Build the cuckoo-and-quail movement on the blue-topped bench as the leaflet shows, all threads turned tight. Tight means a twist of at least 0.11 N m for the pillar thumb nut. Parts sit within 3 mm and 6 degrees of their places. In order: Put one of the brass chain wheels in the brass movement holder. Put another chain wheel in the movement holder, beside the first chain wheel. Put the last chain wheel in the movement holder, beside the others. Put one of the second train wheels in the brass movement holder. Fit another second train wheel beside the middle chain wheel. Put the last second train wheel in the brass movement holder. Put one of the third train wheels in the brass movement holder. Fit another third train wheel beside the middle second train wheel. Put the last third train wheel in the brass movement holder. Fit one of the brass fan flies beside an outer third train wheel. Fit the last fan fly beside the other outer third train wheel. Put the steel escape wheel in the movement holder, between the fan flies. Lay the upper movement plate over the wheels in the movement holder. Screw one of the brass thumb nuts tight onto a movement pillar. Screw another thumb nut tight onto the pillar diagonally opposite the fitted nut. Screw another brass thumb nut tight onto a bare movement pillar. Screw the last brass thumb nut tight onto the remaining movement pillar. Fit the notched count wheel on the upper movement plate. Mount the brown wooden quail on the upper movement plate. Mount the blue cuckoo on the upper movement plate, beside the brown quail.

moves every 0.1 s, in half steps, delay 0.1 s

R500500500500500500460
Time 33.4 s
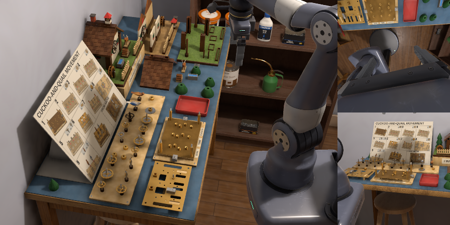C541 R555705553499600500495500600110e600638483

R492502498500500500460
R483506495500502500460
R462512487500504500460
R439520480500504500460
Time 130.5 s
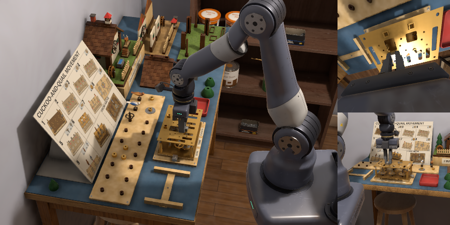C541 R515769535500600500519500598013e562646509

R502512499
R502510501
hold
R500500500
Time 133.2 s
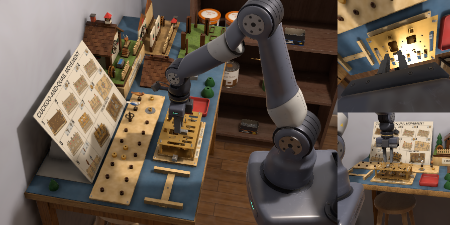C541 R512768535500600500519500598024e560647509

R395504487
R393504489
R391504488
R397504490
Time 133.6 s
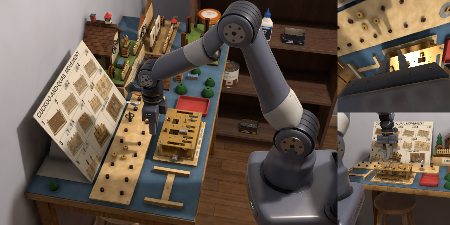C541 R488768532501600500519500598024e547654509

R413506490
R433516492
R461536497
R484552499
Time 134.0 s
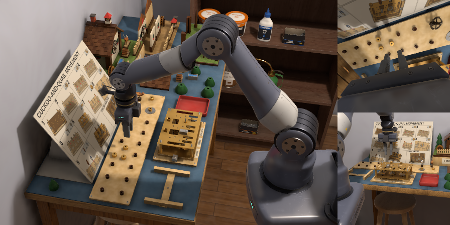C541 R468770530501600500519500598024e534664510

R498548499
R502536499
R502518501
R502508501
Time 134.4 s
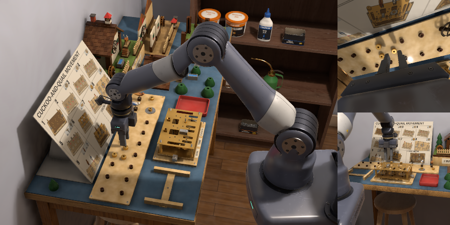C541 R466779530500600500519500598024e529669511

hold
hold
R502510501
R502520501
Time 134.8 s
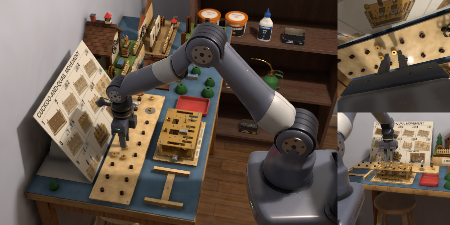C541 R466781530500600500519500598024e529670511

R502526501
R504526501
R502518501
R502506501
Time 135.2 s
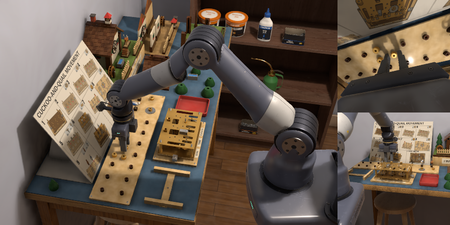C541 R466785530500600500519500598024e527672512

R502500501
R502500501
hold
hold
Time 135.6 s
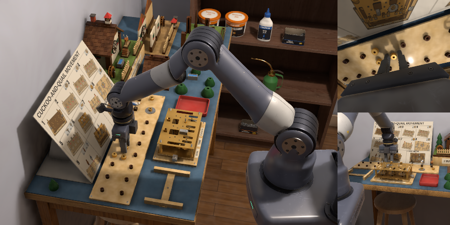C541 R466787530500600500519500598024e526673512

R502498499500500500476
hold
hold
hold
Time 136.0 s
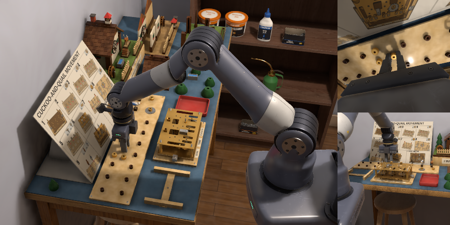C541 R466787530500600500519500598016e526673512

R502496501
R502488501500494500500
R502476501500484500500
R500454500500470500500
R500434500500456500500
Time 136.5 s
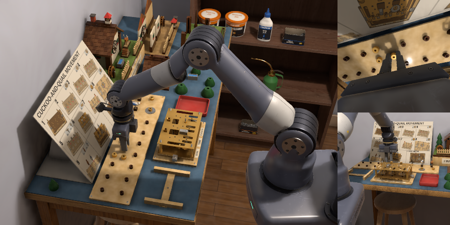C541 R466785530500600500513500599016e527672512

R504420499500442500500
R508418500500432500500
R518436497498422499500
R531460495498414499500
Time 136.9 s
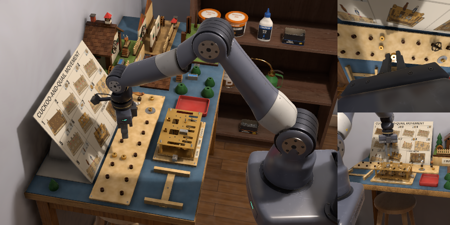C541 R467769530500600500472500596016e534664510

R540480493500408500500
R545492490500404500500
R547498491500402500500
R548500492498402499500
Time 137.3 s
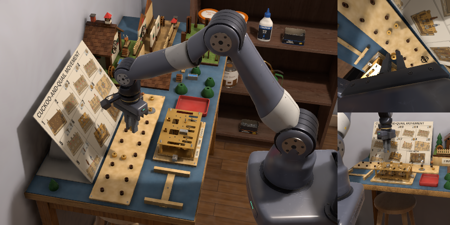C541 R474764528500600500418500557016e541658508

R548500492499402498500
R547498491501404498500
R547498491500402500500
R547498491498404499500
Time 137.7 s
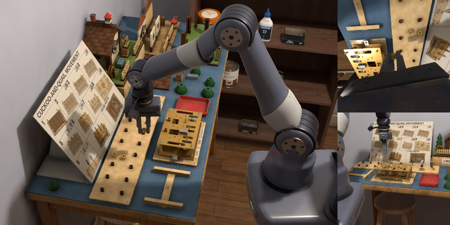C541 R485764526500600500401501487016e547653506

R546498493498406499500
R542498494500418500500
R531500493500438500500
R518500495500460500500
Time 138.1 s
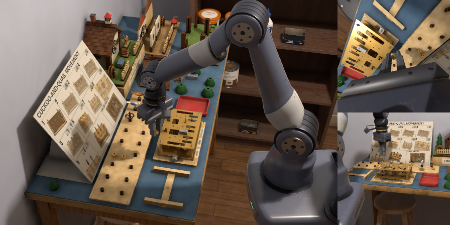C541 R494764525500600500432500427016e553649505

R509500498500478500500
R504498499500490500500
hold
R502498501
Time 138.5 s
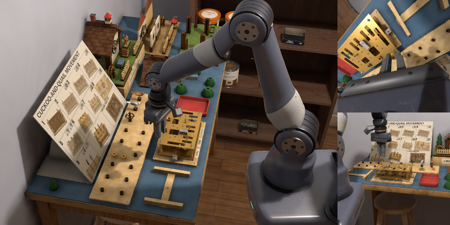C541 R497764524500600500447500415016e555648504

hold
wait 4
R502508501
R504518501
R504524499
